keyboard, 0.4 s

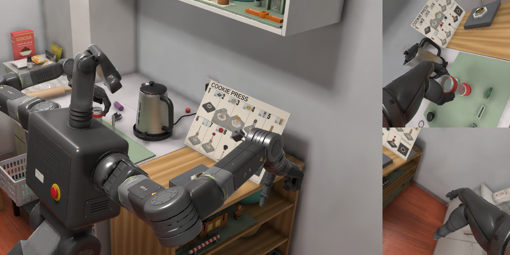R 265 783 1110, 0 100 0, 76 0 65, 96, tips 15 -12 123, 23 106 124, 6 106 125, -10 40 66, -21 39 60. L -344 940 1859, 0 100 0, -98 0 -18, 43, tips 16 -17 124, 24 -75 125, 6 -75 125, -10 -43 56, -22 -42 50. Base. Camera 1114, 2 47 88, 100 -4 0

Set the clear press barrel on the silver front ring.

L> d78 r30 s48 q4 x15
